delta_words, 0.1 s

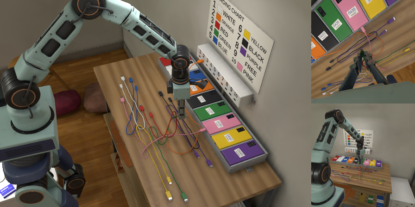R 96 962 895, 6 100 0, 5 0 -100, 11. Base. Camera 1087, -1 71 70, 100 1 0

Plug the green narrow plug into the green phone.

R right 11 down 33 away 33 ccw 14 close 11 B500500500
